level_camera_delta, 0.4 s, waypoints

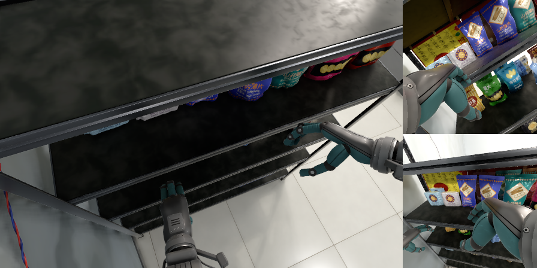R 235 478 193, -61 78 -16, -28 -3 96, 57, tips 15 11 124, 21 83 126, 4 83 125, -12 84 122. L -23 671 130, -4 90 43, 27 43 -86, 74, tips 15 -3 124, 21 -92 126, 4 -91 125, -12 -92 122. Base. Camera 1861, 5 89 45, 100 -5 0

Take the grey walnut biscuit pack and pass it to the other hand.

R495555500487504541501t500500500i500500500m500500500r500499500 L557395591526506504500t500500500i500500500m500500500r500501500 B500500500
